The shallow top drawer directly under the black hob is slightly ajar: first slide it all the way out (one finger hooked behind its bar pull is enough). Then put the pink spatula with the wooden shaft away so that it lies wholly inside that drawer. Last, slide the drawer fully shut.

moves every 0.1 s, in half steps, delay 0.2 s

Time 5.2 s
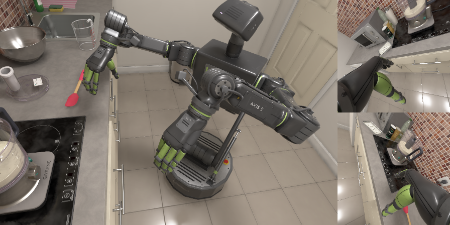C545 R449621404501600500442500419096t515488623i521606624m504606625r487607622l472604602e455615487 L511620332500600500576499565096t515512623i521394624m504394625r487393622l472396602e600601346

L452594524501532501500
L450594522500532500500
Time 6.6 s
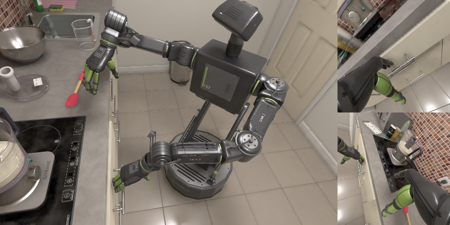C545 R449620405501600500442500419096t515488623i521606624m504606625r487607622l472604602e455615487 L477689341500600500599500516096t515512623i521394624m504394625r487393622l472396602e578640352

L503538500
L503526500
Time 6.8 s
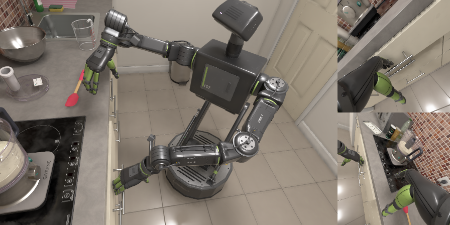C545 R449620405501600500442500419096t515488623i521606624m504606625r487607622l472604602e455615487 L477694341500600500599500517096t515512623i521394624m504394625r487393622l472396602e577643353

hold
hold
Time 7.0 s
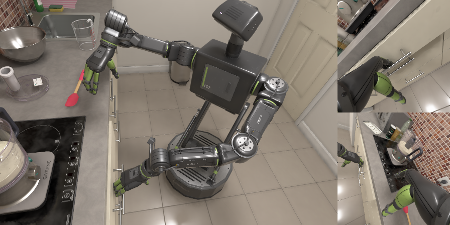C545 R449620404501600500442500419096t515488623i521606624m504606625r487607622l472604602e455615487 L477699341500600500599500517096t515512623i521394624m504394625r487393622l472396602e577645354

hold
hold
